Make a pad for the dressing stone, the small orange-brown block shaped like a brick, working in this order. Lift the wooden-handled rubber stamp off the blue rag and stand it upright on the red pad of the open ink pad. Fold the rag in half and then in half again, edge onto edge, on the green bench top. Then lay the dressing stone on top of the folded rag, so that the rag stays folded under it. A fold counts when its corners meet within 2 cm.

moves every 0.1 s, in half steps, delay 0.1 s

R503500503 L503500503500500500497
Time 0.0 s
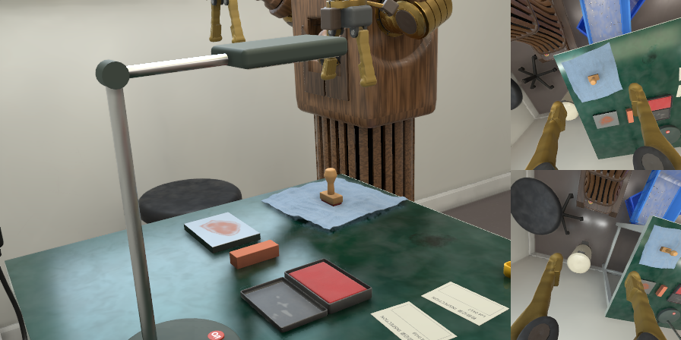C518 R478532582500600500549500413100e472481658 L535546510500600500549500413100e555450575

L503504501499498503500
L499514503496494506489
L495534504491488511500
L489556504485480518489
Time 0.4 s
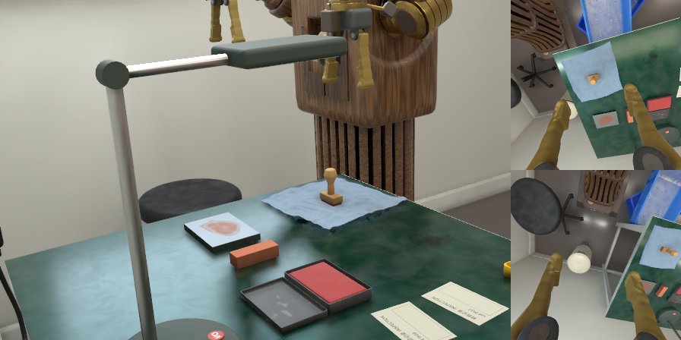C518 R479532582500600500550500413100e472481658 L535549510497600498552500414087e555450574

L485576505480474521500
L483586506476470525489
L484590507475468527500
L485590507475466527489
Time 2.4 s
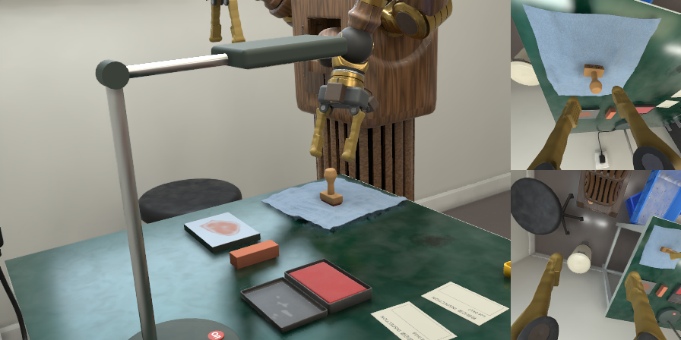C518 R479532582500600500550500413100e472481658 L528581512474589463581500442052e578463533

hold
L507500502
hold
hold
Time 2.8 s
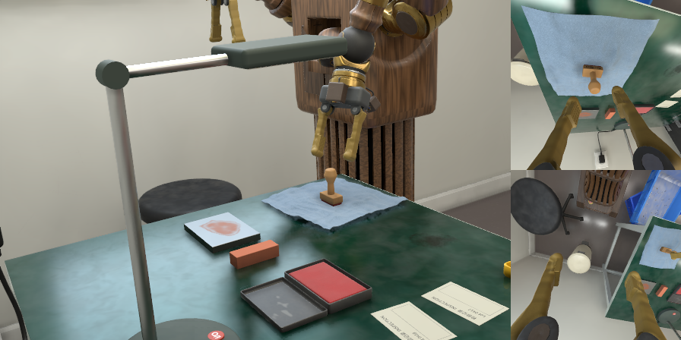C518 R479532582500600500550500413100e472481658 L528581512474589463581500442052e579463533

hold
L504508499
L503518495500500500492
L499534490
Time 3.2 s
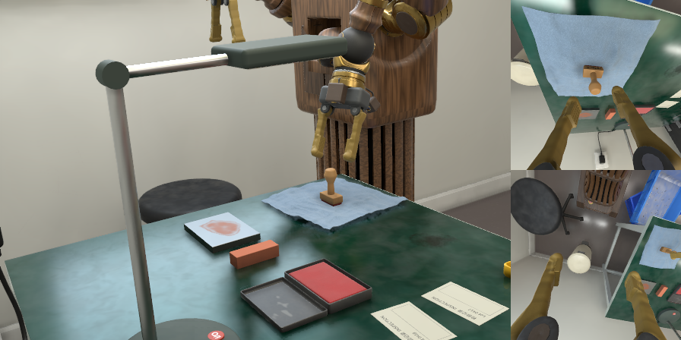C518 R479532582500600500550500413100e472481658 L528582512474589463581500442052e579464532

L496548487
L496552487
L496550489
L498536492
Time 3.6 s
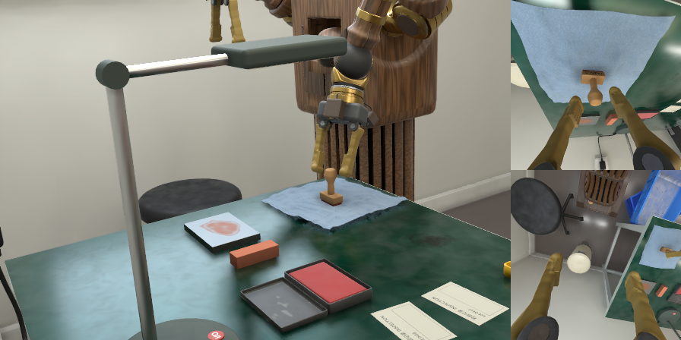C518 R478532582500600500550500413100e472481658 L527590510474589464581500442044e576470527

R503498503 L501524496498500501500
hold
hold
hold
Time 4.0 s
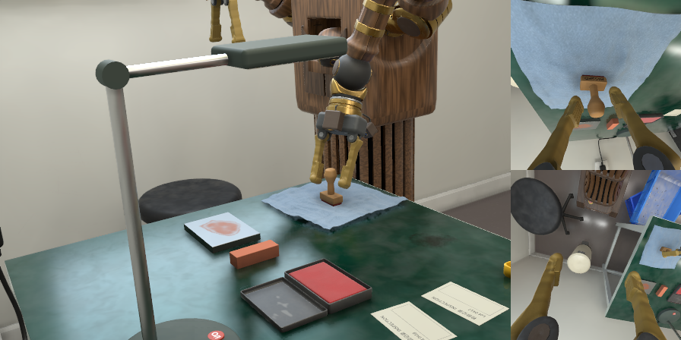C518 R478532582500600500550500413100e472481658 L526594509473589463581500442044e575476523

L504500501500500500469
hold
hold
L504498501
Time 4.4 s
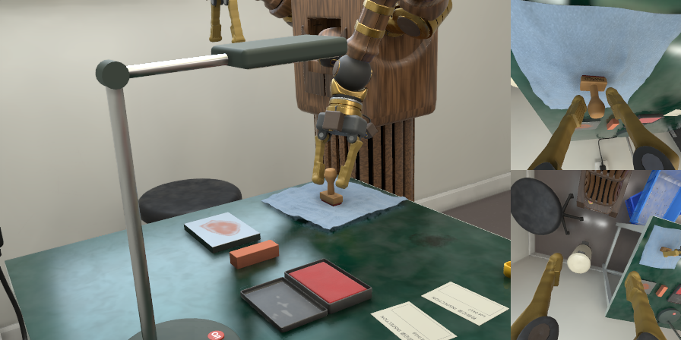C518 R478532582500600500550500413100e472481658 L526594509473589463581500442017e575476523

hold
hold
L504498501500500500496
hold
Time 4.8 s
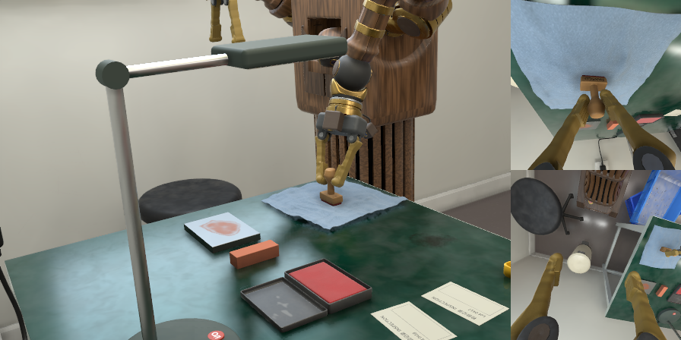C518 R478532582500600500550500413100e472481658 L526594509473589463581500442016e575476523

hold
L505488496
L505474488
L502458468
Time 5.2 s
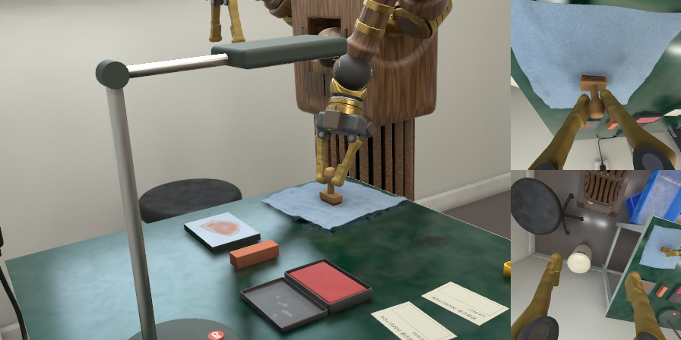C518 R478532582500600500550500413100e472481658 L526593509473589464581501442016e575475523

L498448442
L494452410
L490460385
L488470367
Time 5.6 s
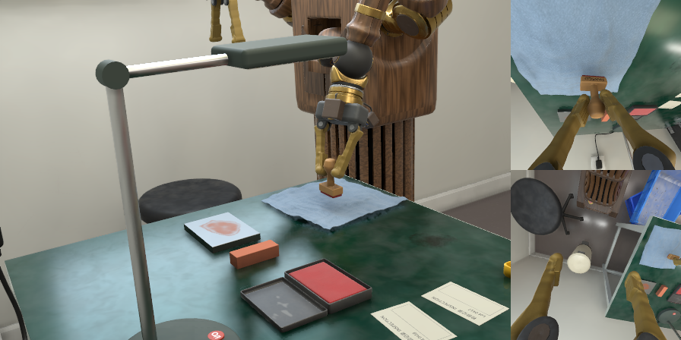C518 R478532582500600500550500413100e472481658 L525586499473589464581501442016e575468529

L486478361497500499500
L486484359
L484488360
L485492362e390592492
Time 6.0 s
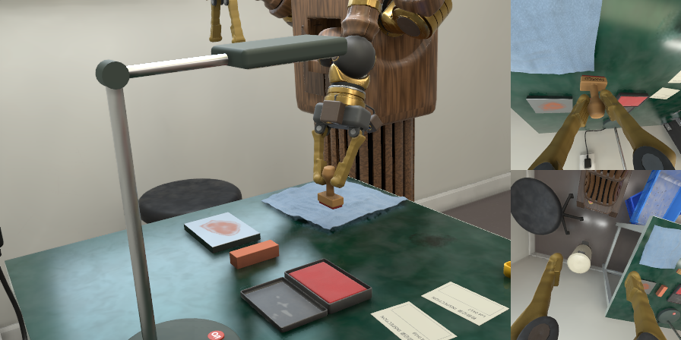C518 R478532582500600500550500413100e472481658 L522583475474589464581500442016e565469533

L486496361e403610479
L486498361498500501500e422626467
L487500363e443642455
L490506373e466652448
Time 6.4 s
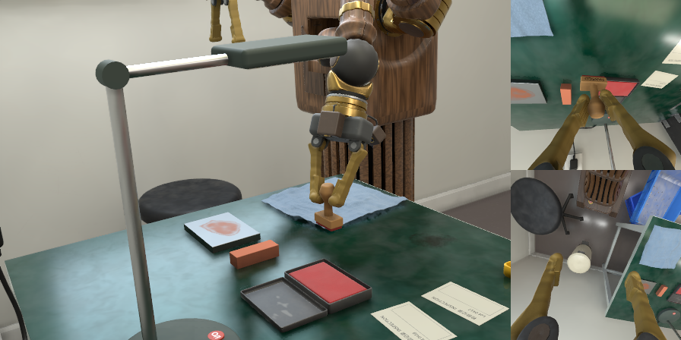C518 R478532582500600500550500413100e472481658 L518582448474589464581500441016e551485528

L492514385e488666443
L499520412e500656449
L502520442
L505516471
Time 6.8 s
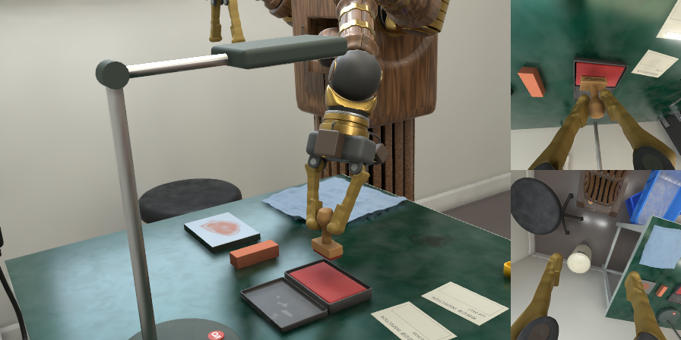C518 R478532582500600500550500413100e472481658 L515584432474589464581500441016e550501522

L509510489
hold
L509500503
hold
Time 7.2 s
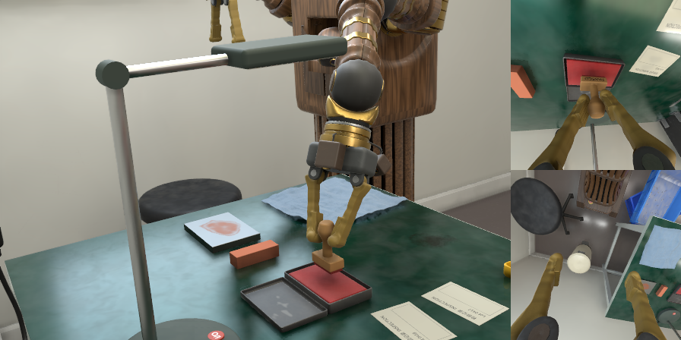C518 R478532582500600500550500413100e472480658 L515586429474589463581500441016e552509519

hold
hold
hold
hold
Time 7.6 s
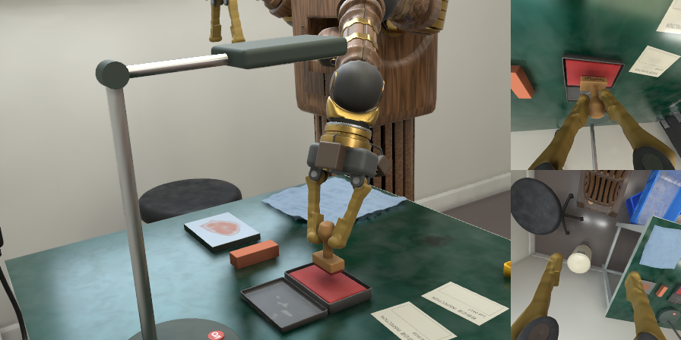C518 R478532582500600500550500413100e472481658 L515587429474589463581500442016e552509519

L507494508
L505494509
hold
hold
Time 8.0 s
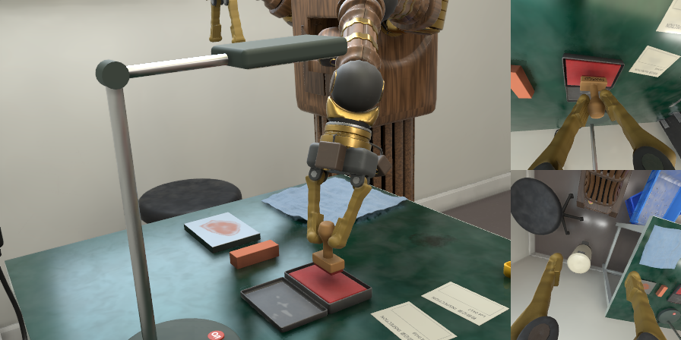C518 R478532582500600500550500413100e472481658 L515587429474589463581500442016e552509519

L507494508
hold
hold
L507498508
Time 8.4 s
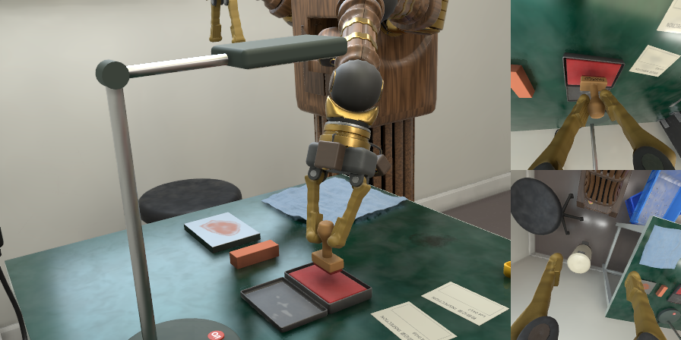C518 R478532582500600500550500413100e472481658 L515586429474589463581500442016e552509519

L507504508
L506512506
L506518506
L506518506
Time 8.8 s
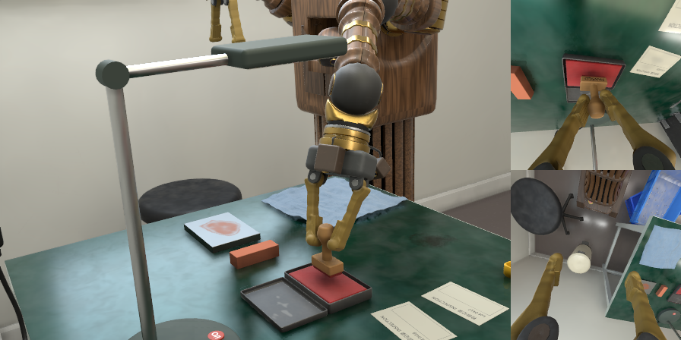C518 R478532582500600500550500413100e472481658 L515588429474589463581500442016e552510519

L507514508500500500530
L507506508
hold
hold
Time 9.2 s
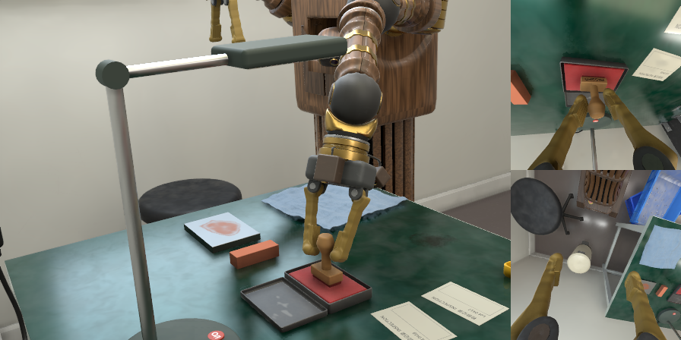C518 R478532582500600500550500413100e472481658 L515591428474589464581500442035e552514518

hold
hold
L509494510
hold
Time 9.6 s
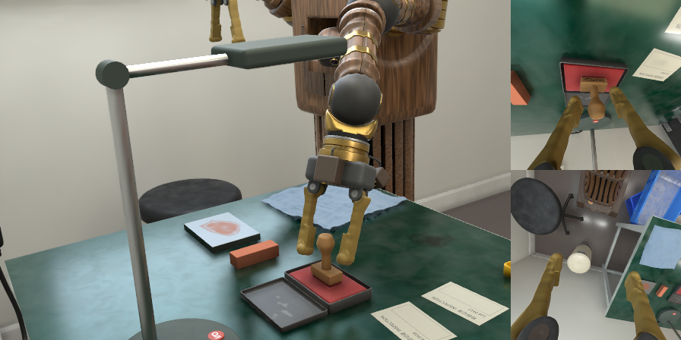C518 R478532582500600500550500413100e472481658 L515591428474589464581500441046e552514518

hold
L511484513
L514470517
L519454527501496502500
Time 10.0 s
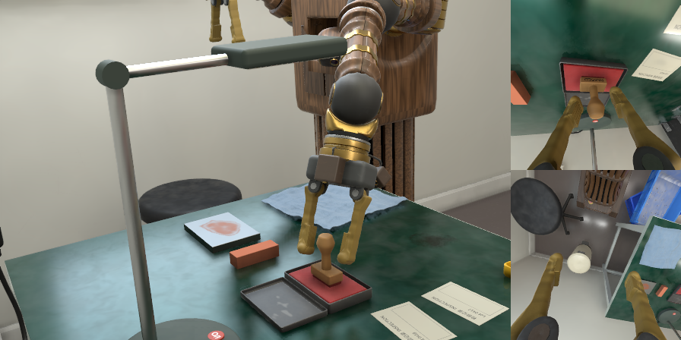C518 R478532582500600500550500413100e472481658 L515590429474589464581500442046e552512519

L529448543503492501500
L543460566508480499500
L556480587512472498495
L565500603516464499500
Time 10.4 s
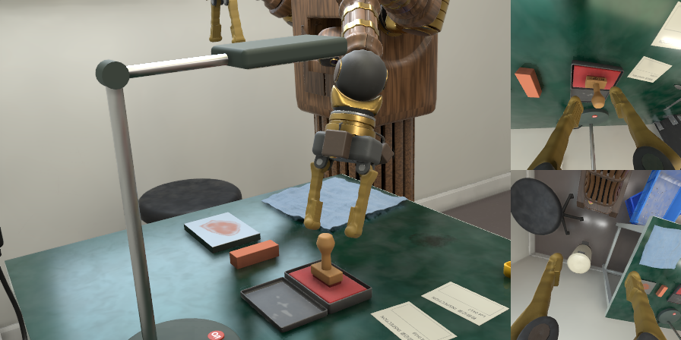C518 R478532582500600500550500413100e472481658 L520583437477591464586502449046e550496524

L569510610518458498500e460460547
L571516614520456498500
L571518614522456497496
L571520614523456499500
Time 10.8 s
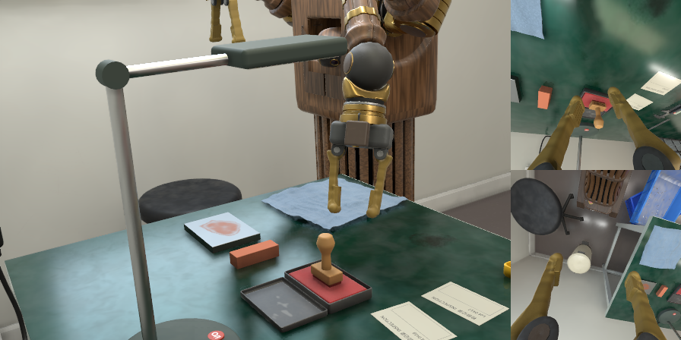C518 R478532582500600500550500413100e472481658 L529585453484594469594505467038e548486530

L573520613523456499500
L571520616520456498500
L571520616520456498495e465498535
L571520616522456497500e466502530
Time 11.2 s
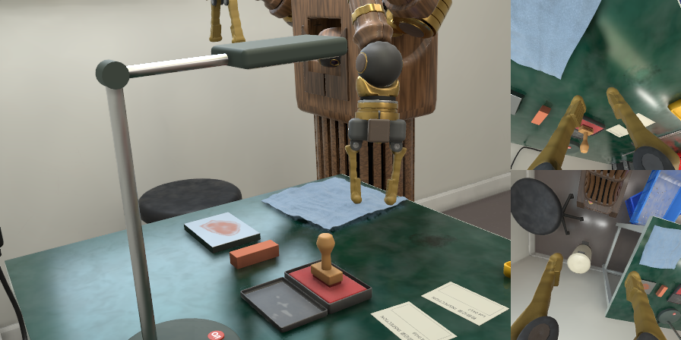C518 R478532582500600500550500413100e472481658 L540589472492597477599507492034e548478536

L571520614522454497494e468504525
L568522612522454497500e475506519
L568522611520456498500e477510514
L560526600521458500500e475518508
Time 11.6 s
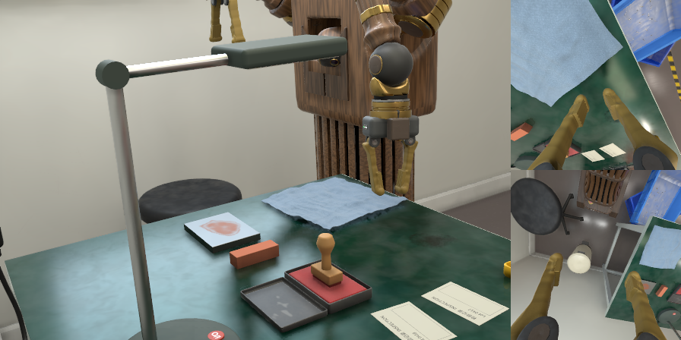C518 R478532582500600500550500413100e472481658 L553593493498599489597504522026e548473540

L553526584519460500500e473526502
L539524561516468499500e470532499
L525518538510478499500e468532500
L515510520506488498500e467530502
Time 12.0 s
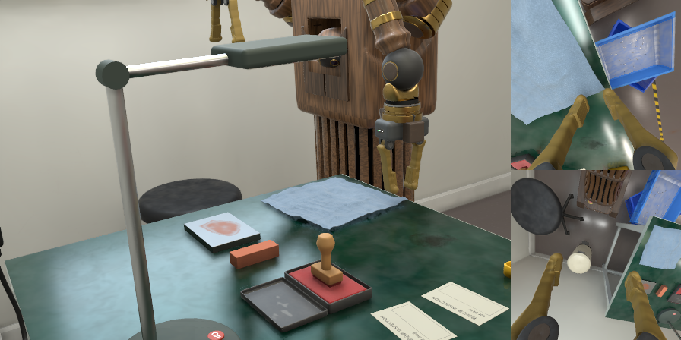C518 R478532582500600500550500413100e472481658 L559596504500600498592501540026e549474539

L510506511e468526504
L506502506502496499500
hold
hold
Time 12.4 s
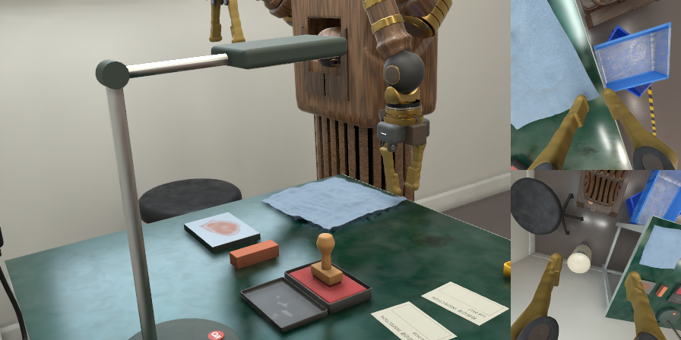C518 R478532582500600500550500413100e472481658 L560598506500600500590500543026e548475538

hold
L504508501
L504518501
L504528501
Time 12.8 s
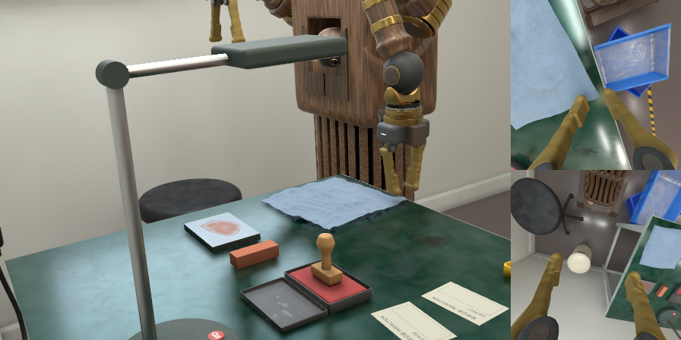C518 R478532582500600500550500413100e472481658 L560598506501600500590499544026e548475538

L504532501
L504528501
L505520503
L504512501
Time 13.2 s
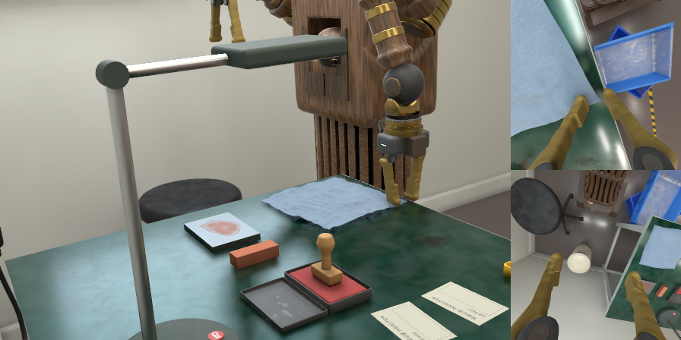C518 R478532582500600500550500413100e472481658 L560603506500600500590500544025e549478535

hold
hold
L505510503
hold
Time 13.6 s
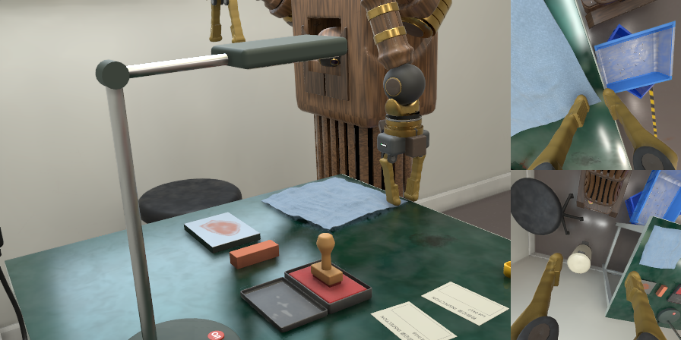C518 R478532582500600500550500413100e472481658 L560603506500600499590500544025e551478534

hold
L502508499500500500492
L497508499502500499484
L495508497
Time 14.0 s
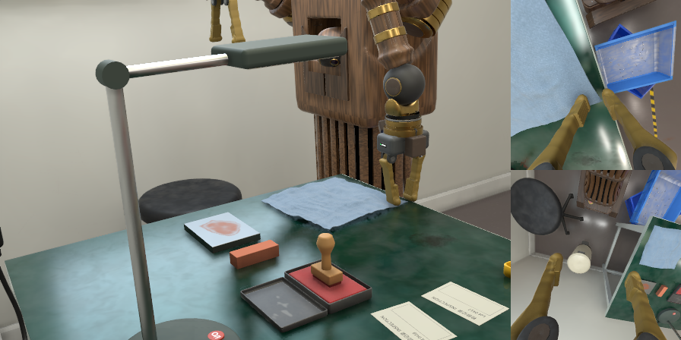C518 R478532582500600500550500413100e472481658 L559603505499600499590501544017e551478534

L497506499501500497495
L495506497
L495506497
hold
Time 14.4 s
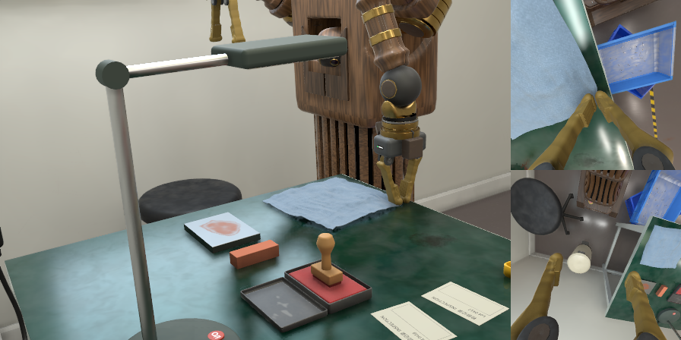C518 R479532582500600500550500413100e472481658 L558603505500600500590500544002e548479535

hold
hold
L499506498
hold
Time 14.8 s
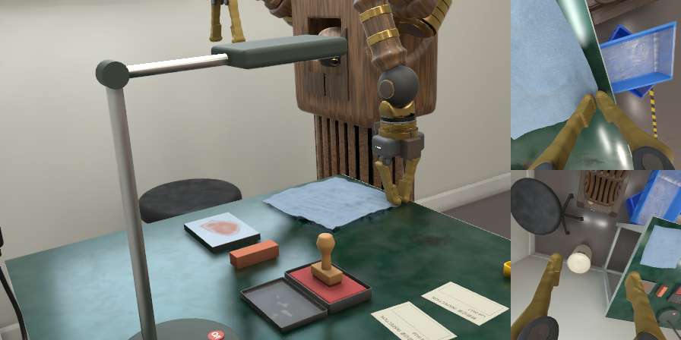C518 R479532582500600500550500413100e472481658 L557603505501600500590500544002e547479535

hold
L494502500499498503500
L484496501499494503500
L463484502501488502500
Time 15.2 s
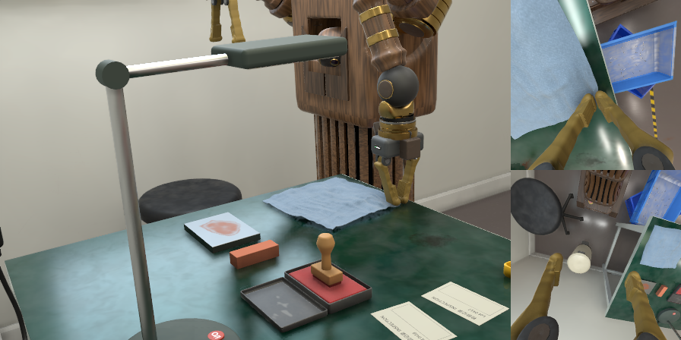C518 R479532582500600500550500413100e472481658 L557603504500600500590500544002e547479535

L441472500500484500500
L419462497500480500500
L405460491500478500500e406540587
L395464482500478500500
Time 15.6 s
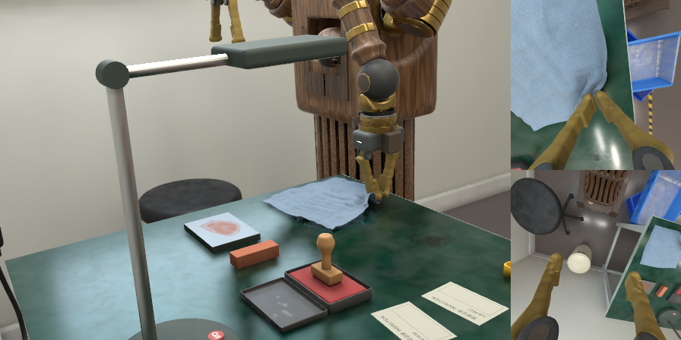C518 R478532582500600500549500413100e472481658 L546599504500600500585500552002e539480543

L392470472500478500500
L394478459498476501500
L404488445499476503500
L429504431499476503500
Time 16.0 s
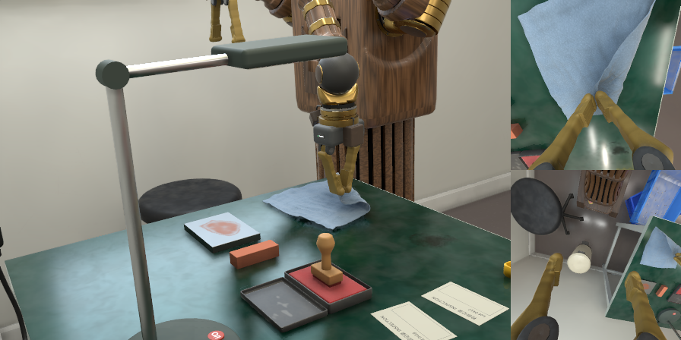C518 R478532582500600500550500413100e472481658 L528595498501600500578500563002e528485554

L458518421501476502500
L496530423500478500500
L522536432499478503500e507582439
L533530452499482503500
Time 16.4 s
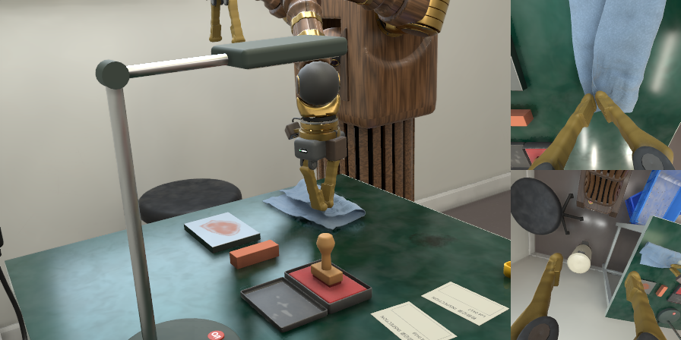C518 R478532582500600500550500413100e472481658 L521599485501600501568499574002e527497547

L529520472499488503500
L518510486498494501500
L513504494
L508502498498498501500
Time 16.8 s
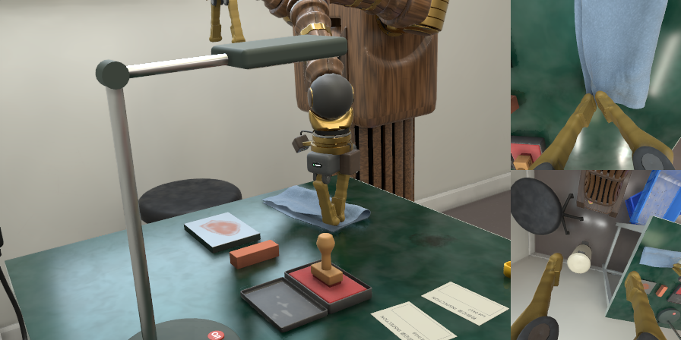C518 R478532582500600500550500413100e472480658 L524601481500600500564500577002e528500543

hold
hold
hold
L503498501500500500506
L499498498500500500513
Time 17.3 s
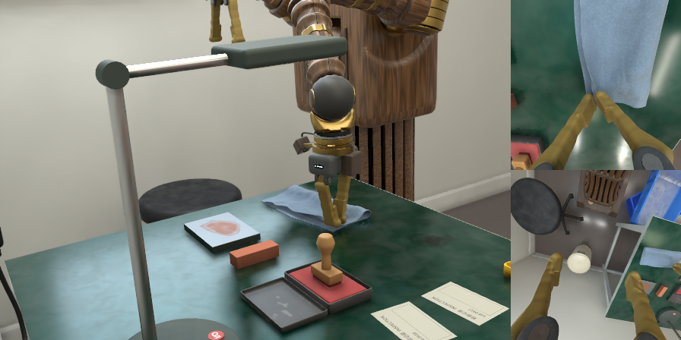C518 R478532582500600500550500413100e472481658 L525602480500600500563500577003e529500543

L496500495
L492500490500500500505
L487496481500502500500
L482492476500508500500
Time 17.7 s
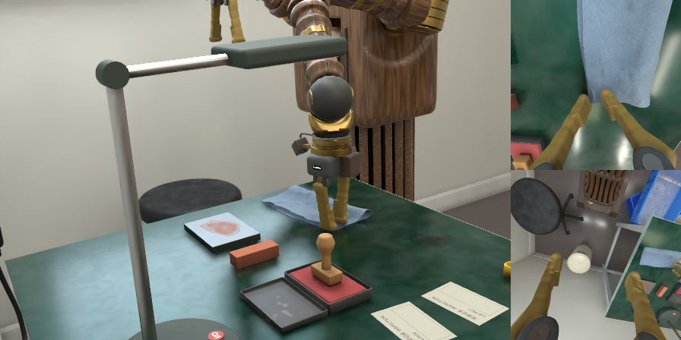C518 R478532582500600500550500413100e472480658 L524602479500600500563500577020e529502542

L484480478500520500500
L489468485500532500500
L493462498498542501500
L491464511498548501500
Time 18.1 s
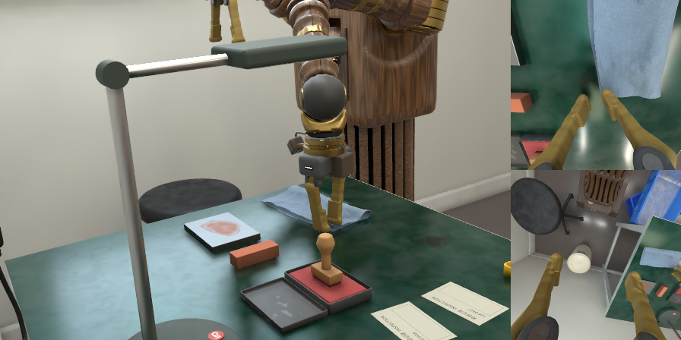C518 R478532582500600500550500413100e472480658 L521599475501600500572499569020e530501541

L488474529500550500500
L485484543500550500500
L483492552500550500500
L483496558499550498504e479502532
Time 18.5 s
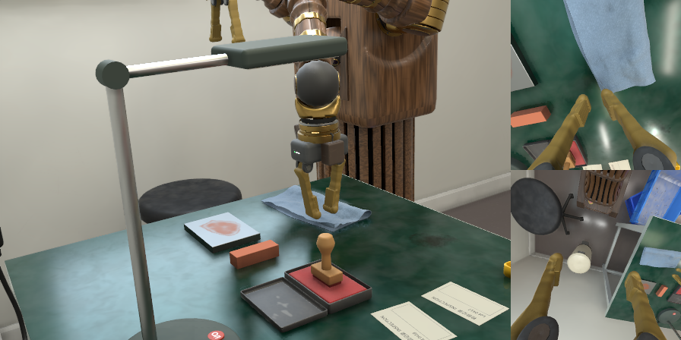C518 R478532582500600500550500413100e472480658 L519595479501600500587500549020e530497543

L483496558499550498500e477506533
L481496559499550498500
L481496559500550500500
L481496559502550499500
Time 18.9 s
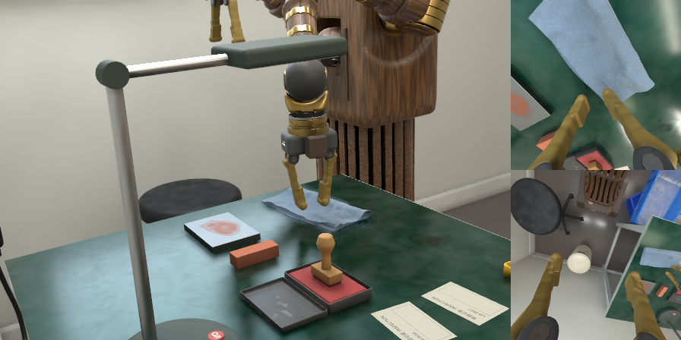C518 R478532582500600500550500413100e472481658 L515595488501600499598499522024e527492550

L483496558502550499500
L483496558501550497500
L481496559500552500500
L481496559500552500503
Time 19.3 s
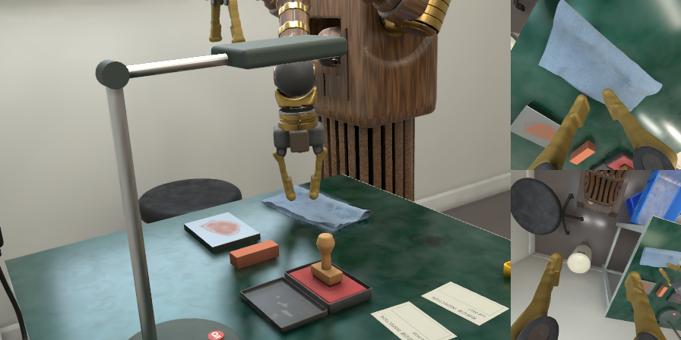C518 R478532582500600500550500413100e472481658 L511595498502600499599498489024e526487556

L483496558500550500500
L483496558499550498506e483510531
L483496558499550498500e483510531
L483498556500550500500e483512526
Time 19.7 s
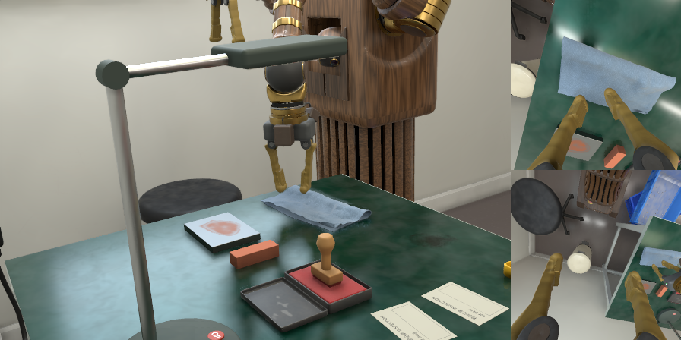C518 R478532582500600500550500413100e472481658 L508594508502600498592497460030e526483562

L485500551500550500500e487512517
L487506544500550500500
L490512539502550499500
L490514533500548500500
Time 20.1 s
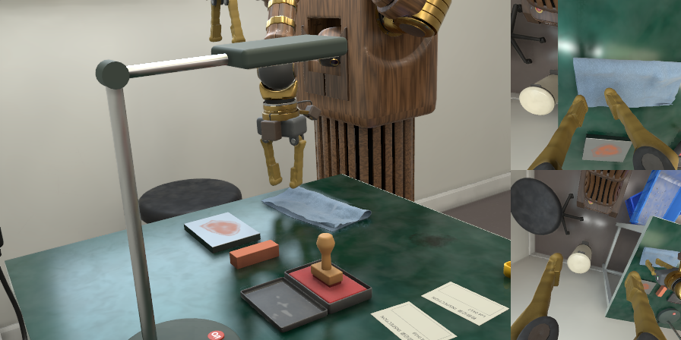C518 R478532582500600500550500413100e472480658 L505594515502600497579497438030e526481565

L493514525500538500500
L497510518500528500500
L499504511500516500500
L502502506500510500500
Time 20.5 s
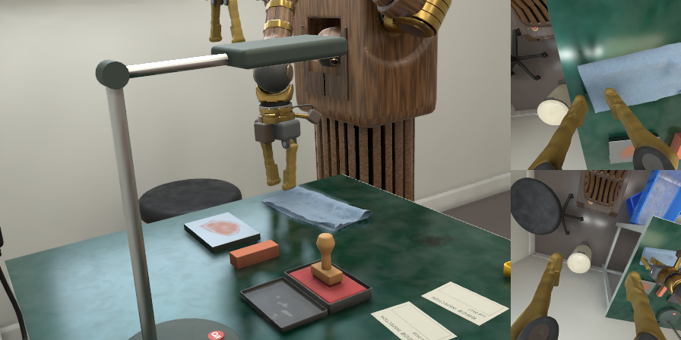C518 R478532582500600500550500413100e472481658 L503597520502600497562496421030e526481565

hold
hold
hold
L500506506
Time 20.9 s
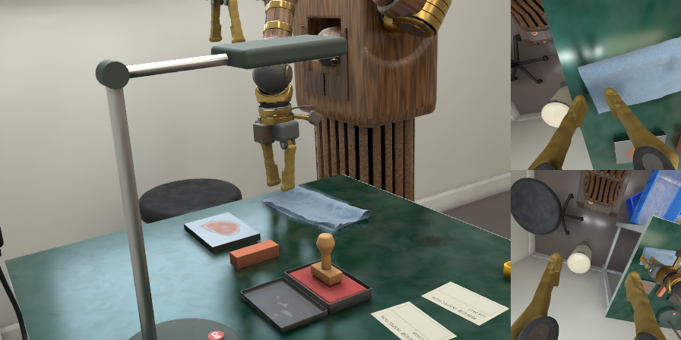C518 R478532582500600500550500413100e472481658 L503597520502600497558496419030e526481565

L497516511
L494526515
L494530513
L497526509
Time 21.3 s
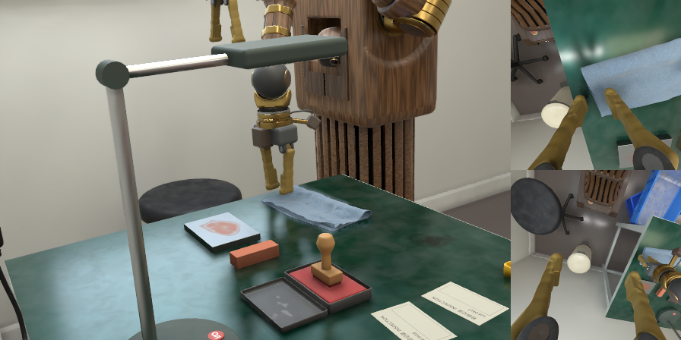C518 R478532582500600500550500413100e472481658 L502600522502600497558496419030e525482565

L501520504
L508510498
L511504490500500500497
L515504487
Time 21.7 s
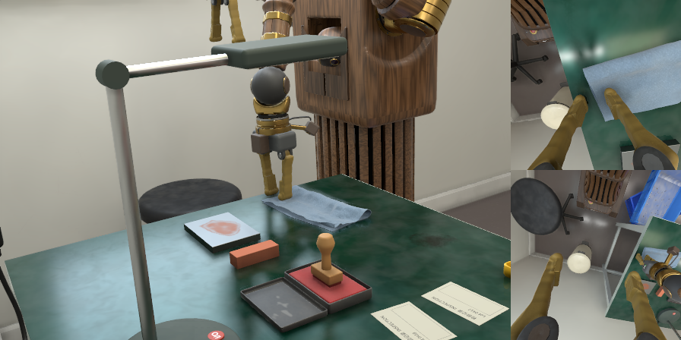C518 R479532582500600500550500413100e472480658 L502603522502600497558496419029e524485565

L516504484500500500492
L516506484
L513506487501500502493
L515506487
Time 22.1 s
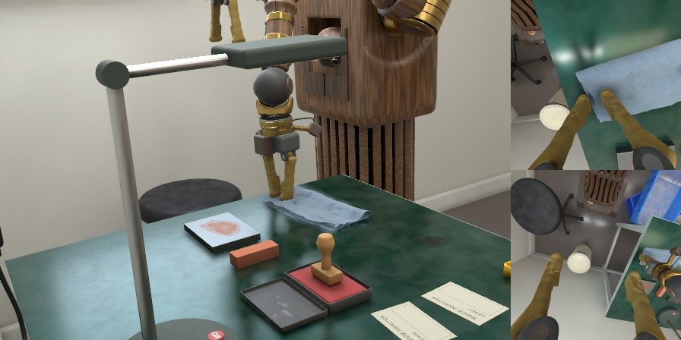C518 R478532582500600500550500413100e472481658 L504603520502600496558496419011e525485562

L511506490502500499494
L513506489500498500495
L512506492
L510506492500500500495
